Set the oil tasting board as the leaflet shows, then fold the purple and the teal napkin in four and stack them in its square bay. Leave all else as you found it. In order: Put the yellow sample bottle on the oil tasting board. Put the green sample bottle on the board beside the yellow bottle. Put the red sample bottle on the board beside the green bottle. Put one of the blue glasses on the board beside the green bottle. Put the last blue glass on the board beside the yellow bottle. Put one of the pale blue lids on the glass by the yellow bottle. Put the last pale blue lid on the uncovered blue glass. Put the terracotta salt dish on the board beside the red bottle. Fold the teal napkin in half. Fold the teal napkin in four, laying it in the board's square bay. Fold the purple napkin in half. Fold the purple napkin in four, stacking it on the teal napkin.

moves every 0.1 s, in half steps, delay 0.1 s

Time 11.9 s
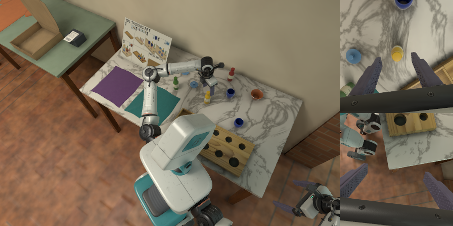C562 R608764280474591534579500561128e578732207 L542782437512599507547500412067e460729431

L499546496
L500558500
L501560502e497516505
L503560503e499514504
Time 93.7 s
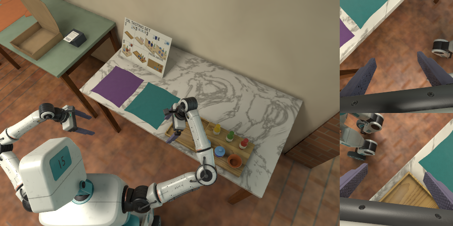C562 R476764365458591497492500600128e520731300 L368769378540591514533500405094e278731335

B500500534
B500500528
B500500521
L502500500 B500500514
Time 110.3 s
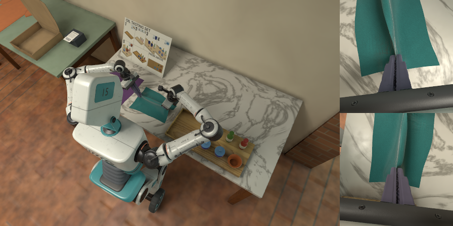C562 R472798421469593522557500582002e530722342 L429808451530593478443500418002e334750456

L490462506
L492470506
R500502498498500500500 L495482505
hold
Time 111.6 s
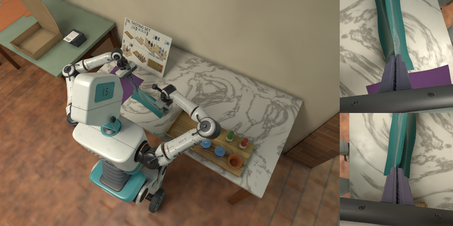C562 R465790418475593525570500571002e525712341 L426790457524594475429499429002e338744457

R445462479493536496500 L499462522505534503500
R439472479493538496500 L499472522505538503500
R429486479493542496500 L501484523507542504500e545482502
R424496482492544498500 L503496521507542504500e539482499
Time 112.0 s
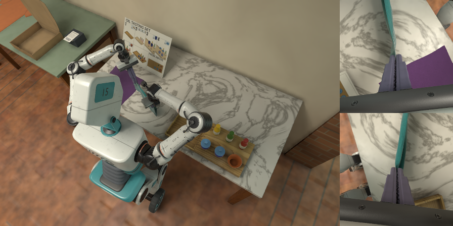C562 R452782414484595527587500550002e513699343 L425782462515595473413500451002e347740458

R437506487492540498500 L508506518508538502500e537492501
R457516492494532499500 L515514516506532501500
R488528497496520499500 L526528512504520501500
R518538500 L535538508
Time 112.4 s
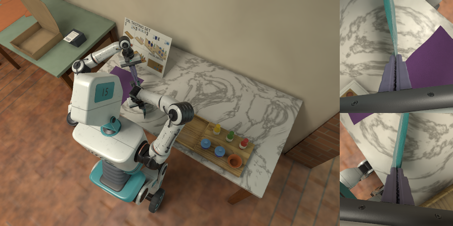C562 R439782412494596526597500522002e495688348 L427783466506596474402500479002e356738458

R536542505498502501500 L539540509
R542542506 L541540510
R542542504 L543540508
R544540504e518510502 L545538509
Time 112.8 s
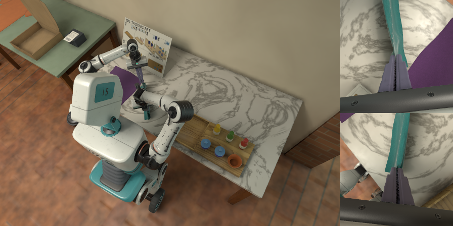C562 R445791413495597525598500519002e497690350 L435791467504596474402499482002e364741458

R546540505 L543538508
R546540505 L543536510
R544540504 L543538510
R546540505e539534509 L545538511
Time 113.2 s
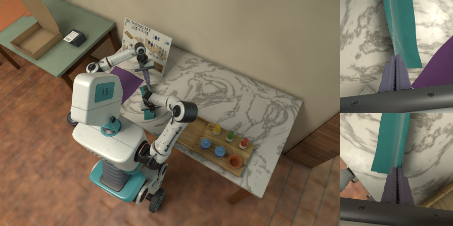C562 R455799415495597525598500519002e501693351 L445800469504596474402500482002e374745457

R546538505e551544508 L545536509
R546536507e552548504 L545532509
R544530506e549548500 L541526510
R538522505500500500528e542542496 L535520508502500500528
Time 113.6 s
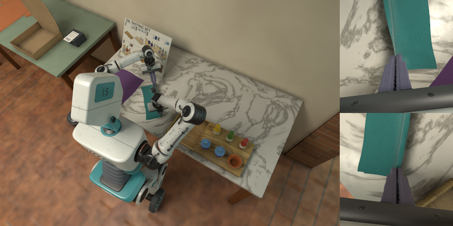C562 R465807416495597525598501519002e511702352 L455808471505596474402500482002e386749454

R522514501e526524496 L519510505
Re508508500 L506502501
L500500502
hold
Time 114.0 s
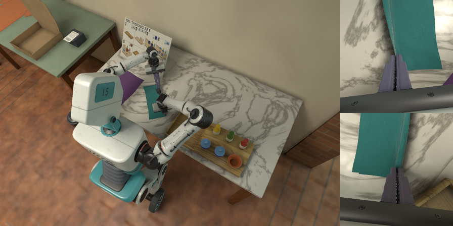C562 R470811417494597526598501519012e517708352 L460811472504597474402499481011e393750450

hold
R502498500 L502500500
R512498503e514516493 L514500503
R524502504e529532489 L524500504
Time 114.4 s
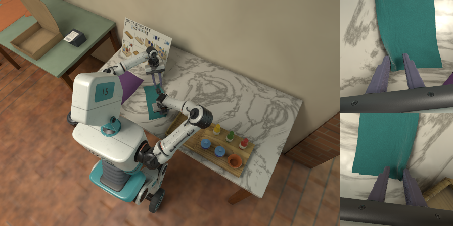C562 R470810417495597525598501519030e517708352 L460811472504597475402500481030e393750450

R528512505e533540491 L528510503
R523520506e528540496 L524520504
R516520504e516528502 L516520504
R508510502e506512501 L508510502
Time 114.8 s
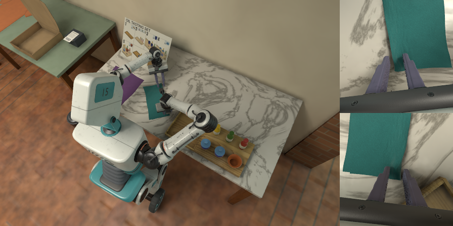C562 R475813418494597525598501519030e524716350 L465813473504597474402500482030e404751443

R502486500 L502486500
R500464500 L500464500
R499454506500490500500 L498454493499492498500
R495458513500482500500 L495454488499484496500
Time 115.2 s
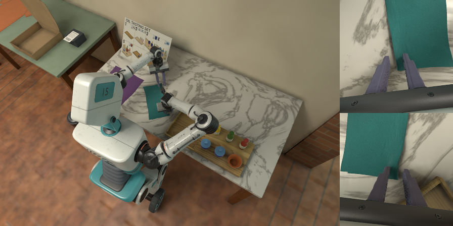C562 R476810418495597526598500519030e525716348 L466810473504597474402500481030e407749440

R492462517501478502540 L489458487497478495540
R491472520501468502540 L485470476495470495540
R490484524501460502540 L483484467494462492540
R489492530503456505540 L477494466494456490540
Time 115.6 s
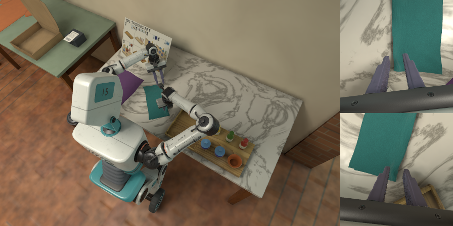C562 R475802422489596525593501537040e526717347 L464801469512596475406502465030e391746451

R488496532503452505500 L478500464492450490534
R489502530503450505500e501528529 L476502461490450489500
R486504532503450505500e496524532 L476504463492450490500
R486504532503450503500 L476504463492450492500
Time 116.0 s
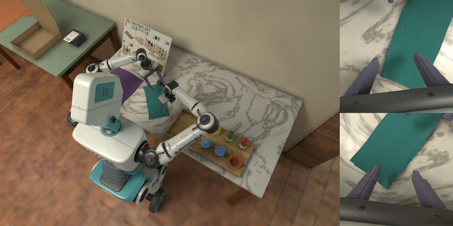C562 R472801429477595520574504568080e527723352 L459801462528593478426507434080e368748458

R487504530505450503500 L476504463492450492500
R489504530505450505500 L475504465492450490500e431494498
R489504530503450505500 L475504465492450490500
R489504530503450503500 L473502465492450490500
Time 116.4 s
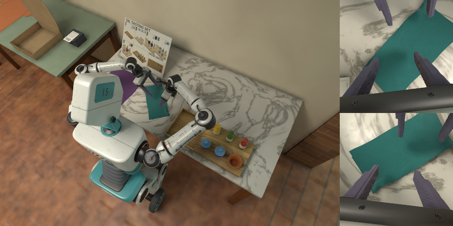C562 R469802436467594512542503591080e525730361 L454802454542590487457507410080e351748459

R489504530505450503500 L473502465492452490500
R489504528503450503500 L473504467492452492500
R492504527503452503500 L474504469492454492500
R492502523503460503500 L479502474494460492500
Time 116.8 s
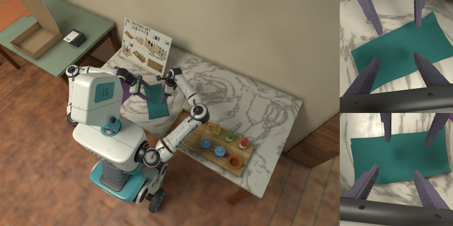C562 R467803442462593500505502600080e519736372 L448802446551586501495504400080e339747457

R496502516503472503500 L484502480495470495500
R498502510502484500500 L491502487497482497500
hold
hold
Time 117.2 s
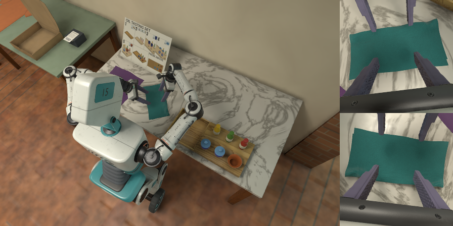C562 R466803446461592492481500598080e514740379 L444803442554584511518501402080e336747457

hold
R502502500 L502502500
R505518505 L505518505
R506536510500502500500e500512502 L508536510498502501500
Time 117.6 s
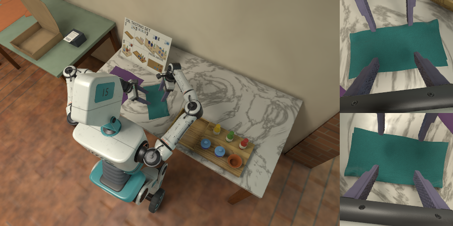C562 R466803446462592493481500598080e513740379 L444803442554584510518501402080e336748457

R506542510e500514502 L510540511
R503540505 L506538508500502500500
R501536502 L503534503
R500530502500502500489 L500530500500500500489
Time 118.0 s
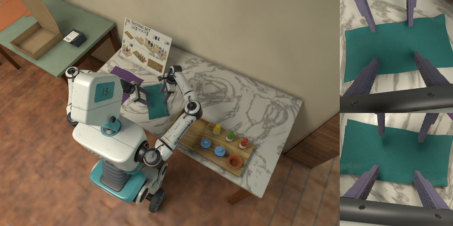C562 R467811448461592493482500598080e513743380 L446811444553584509517500401080e338751457

R500516500 L500518500
R499506498500500500490 L500506500500500500490
R500506500
R500506500500500500490 L498508500
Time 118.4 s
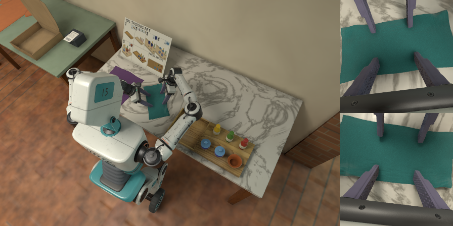C562 R467815448461592493483500599077e513745381 L446814444554584509517500401080e338753457

R500506500500500500490 L498508500500500502490
R500506500500500500490 L500508500500500502490
R500506500500500500490 L498508500500500502490
L498508500500500502490
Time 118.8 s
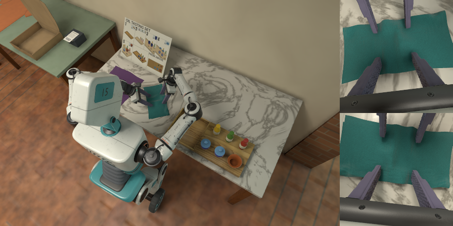C562 R467815448461592493483500599069e513745381 L446814444554584509517500401065e338754457

R500506500500500500490 L498508501500500502490
R500506500500500500490 L500508502500500502490
R500506500500500500490 L498508500500500502490
R502506500 L496508499500500502490
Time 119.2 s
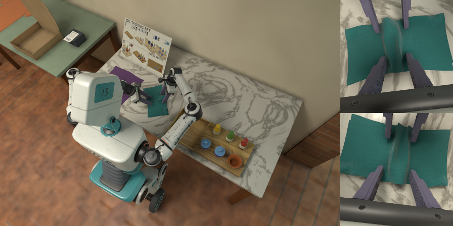C562 R467815448461592493483500599060e513745381 L446814444554584509517500401046e338754457

L496508499500500502490
R502506500500500500490 L498508500500500502490
R502506500500500500490 L498508500500498502490
R502506500500500500490 L498508500500498502490
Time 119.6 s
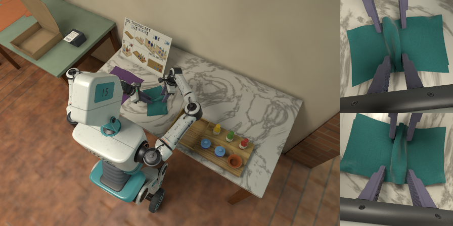C562 R467815448461592493483500599050e513745381 L446814444554583509516500401026e337754457

L498508500500500502490
R500506500500500500490 L498508500500502502491
R500506498500500500490 L498508500500500502493
R500506498500500500490 L498508500498500501494
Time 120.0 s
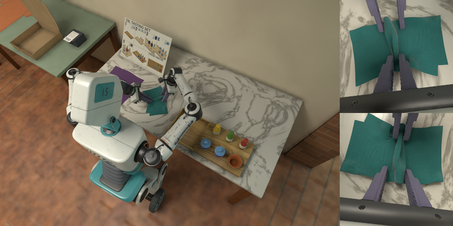C562 R467815448461592493483500599039e513745381 L446814444554583510517500401013e337754457

R502506500500500498490 L498508500498500501494
R502506500500500498490
R500506500500500500490
R502506500500500500490
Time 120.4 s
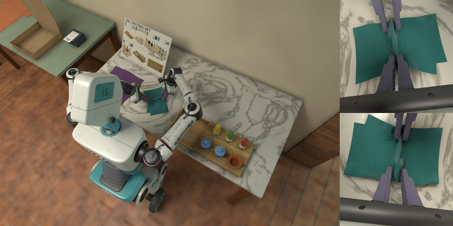C562 R467815448461592494483500599020e514745380 L446814444555583509517500401006e337754457

R502506500498500500494
R502506500498500500494
hold
hold
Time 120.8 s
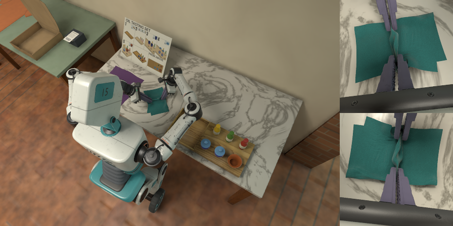C562 R467815448461592493483500599004e513745381 L446814444555583509517500401006e337754457

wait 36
R500490498 L498492500
R500474498 L498476500
R500460500 L500460498e504470499
R500454500 L500454498e504470499
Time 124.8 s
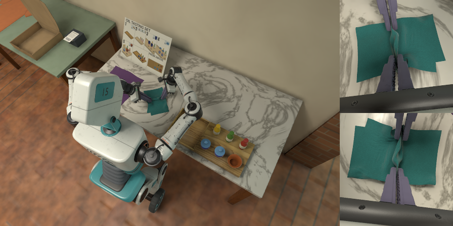C562 R467812448461592493483500598003e513744380 L446812444554584509517499401006e337753457

R500454500 L500454500
R500456500 L501456502
R500462500 L502462500
R500470500 L502470500
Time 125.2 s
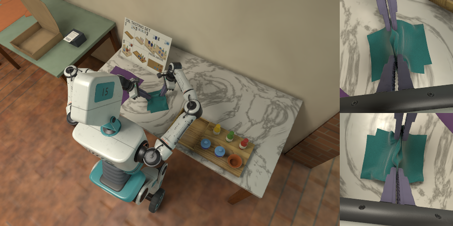C562 R467802448461592493483500599003e513739380 L446802444554584509517500401006e337747457

R498484500 L500484500
hold
R500500500 L500500500
hold
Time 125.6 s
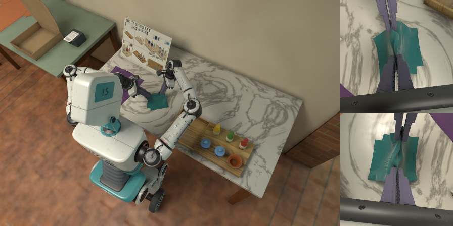C562 R467798448461592493483500599003e512737380 L446798444554584509517499401006e338745457

R502498499 L502498500
R514484493500504500500 L512482495500504500500
R527466484500508500500 L525466490500510500500
R539450474500512500500 L537452484500512502500
R544442470500514500500e530468454 L543442482500514502500
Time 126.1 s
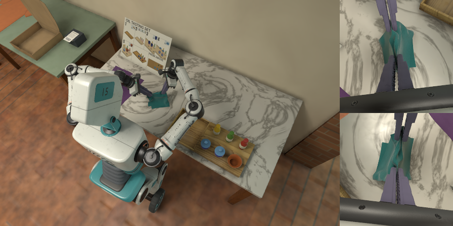C562 R471793445461592495487500599003e515735377 L450792442554584506512499401006e341744457

R549440468500516500500e529466449 L548440479502516500500
R551446467500518500500 L551446477500518498500
R559458461500520500500 L559458475500520498500e558476498
R568472455498522500500 L568472473500522500500
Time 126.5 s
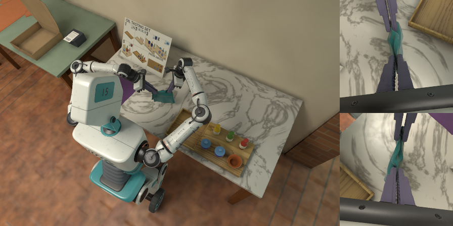C562 R482780438461592501501499600003e521729366 L462780438554584499499500400006e352738458

R576486450498524500500 L575484469500524500500
R578496449500526500500 L578496467500526500500
R578500449500526502500 L580500466500526498500
R576500448500526500500e526508426 L582500466500526498500
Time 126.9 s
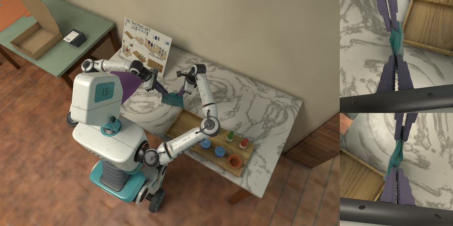C562 R499777427462592508520500598003e530729350 L478777430552584489480499402006e370736456

R576500448498526500500e519506429 L582502468500528498500
R576500448498526500500e516512434 L582502468500526498500
R576500448498526500500e513516437 L582502466500526498500
R574502448498526500500e509516436 L582502466500526498500
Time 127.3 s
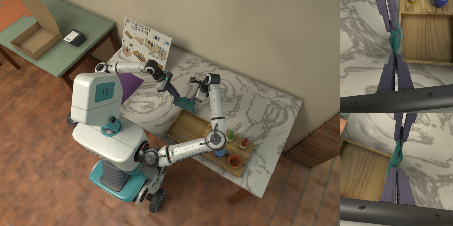C562 R516777415464592516540500592003e535731333 L497777423549584478460499408006e389738450

R565506450498524500500e506516440 L576506467500524500500
R554512453500520498500 L563514468500520500500
R528528461500512498500 L534528471500512498500
R503542470498506500500 L506540475500506498500
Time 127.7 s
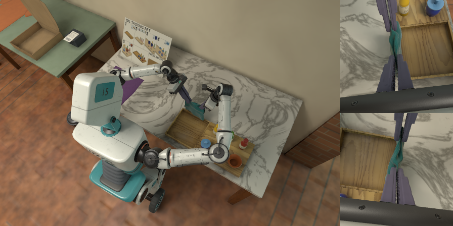C562 R529780404467592522555499583003e537736319 L512779415544584469445498417006e408740438

R488546472 L489546477
R482546471 L482546473
R477542466 L477544468
R476540463 L473540465
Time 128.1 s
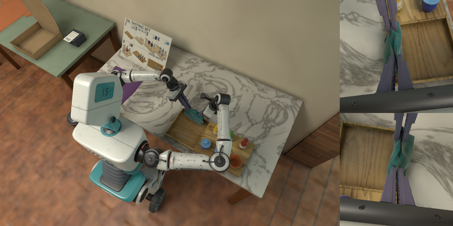C562 R526790397468592522556500583003e537741311 L509789409544584469443499418006e407745440

R474538463 L472540462500500500500
R472538460 L472538462
R474538461 L472538460
R474538461 L474538461
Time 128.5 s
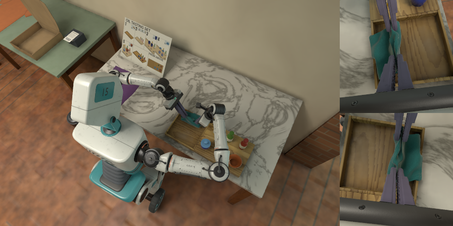C562 R520799389468592522556500583003e536747301 L503798400545584469444500417006e402748444

R473534459 L472534460
R471530458 L471528460
R474522461 L472522460
R477514466 L477516466
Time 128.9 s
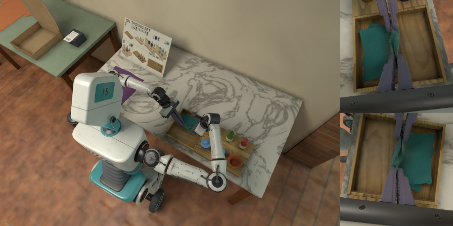C562 R514806380468592522556500583003e533752292 L497805391545584469444500417006e400751446

R488506481 L486508480
R497502495
hold
hold
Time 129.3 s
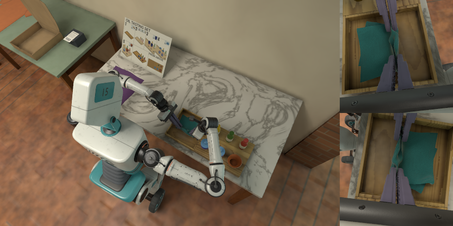C562 R512807376468592522556500583003e530755287 L495807388545584469444500417006e400751446

hold
hold
R500500500500500500526 L500500500500500500524
hold
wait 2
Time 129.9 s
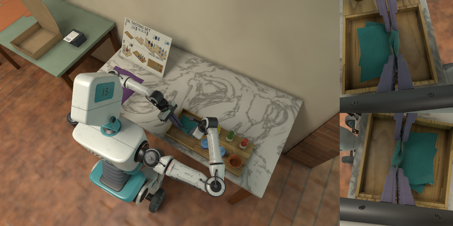C562 R512807376468592522556500583003e530754287 L495807388545584469444499417015e400751446

hold
hold
R496500493 L495500495
R488500481 L488500483
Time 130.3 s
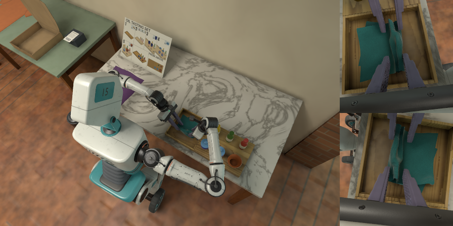C562 R512807376468592522556500583029e530754287 L495807387545584469444499417030e400751446

R483504475 L483504475
R483514475 L483514475
R486518480e486516480 L488518481
R493514488e491516486 L493514488
